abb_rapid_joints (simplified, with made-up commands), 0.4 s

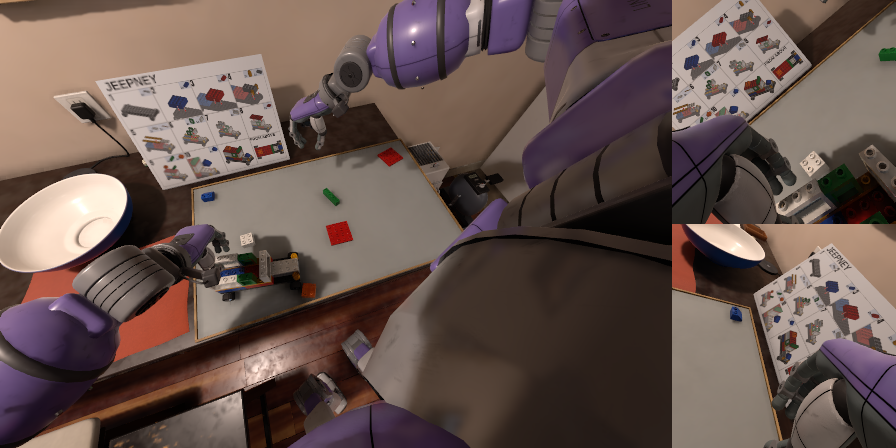R joints 121 68 -122 100 89 -29 1, 515 -298 177, 0 0 -100, 86 50 0, 28, tips 15 25 124, 24 68 125, 6 68 125, -10 40 66. L joints 73 41 -81 122 28 -66 53, 418 34 118, 0 0 -100, -86 52 0, 28, tips 15 -25 125, 24 -69 126, 6 -68 125, -10 -40 66. Torso joints 466. Base. Head -41 61. Camera 119 -43 585, 37 -32 -87, -66 -75 0
T_ROB_R: MoveAbsJ [121.0,68.3,-122.5,100.0,88.6,-28.8,1.2], v10, fine, tool0;
T_ROB_R: g_MoveTo 28.2;
T_ROB_R: Set_thumb [14.7,25.0,124.3];
T_ROB_R: Set_index [23.6,67.9,125.0];
T_ROB_R: Set_middle [6.3,68.4,125.4];
T_ROB_R: Set_ring [-9.8,40.4,65.7];
T_ROB_L: MoveAbsJ [73.0,41.4,-80.9,121.9,27.9,-66.1,52.9], v10, fine, tool0;
T_ROB_L: g_MoveTo 28.3;
T_ROB_L: Set_thumb [14.6,-25.1,124.6];
T_ROB_L: Set_index [23.9,-68.5,125.9];
T_ROB_L: Set_middle [6.2,-68.3,125.5];
T_ROB_L: Set_ring [-10.1,-40.1,65.6];
Set_torso [465.6];
Set_base [0.0,0.0,0.0];
Set_head [-41.0,61.0];

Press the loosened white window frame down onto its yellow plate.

T_ROB_R: g_MoveTo 28.1;
T_ROB_R: Set_thumb [14.9,24.7,124.3];
T_ROB_R: Set_index [24.0,67.4,125.0];
T_ROB_R: Set_middle [7.1,68.7,125.4];
T_ROB_R: Set_ring [-9.8,40.2,65.6];
T_ROB_L: MoveAbsJ [72.3,41.3,-81.1,121.2,27.1,-65.4,52.9], v20, fine, tool0;
T_ROB_L: g_MoveTo 28.2;
T_ROB_L: Set_thumb [14.7,-24.4,124.5];
T_ROB_L: Set_index [23.9,-68.6,125.9];
T_ROB_L: Set_middle [6.2,-68.2,125.5];
T_ROB_L: Set_ring [-10.1,-40.6,65.3];
Set_base [0.1,0.0,0.0];
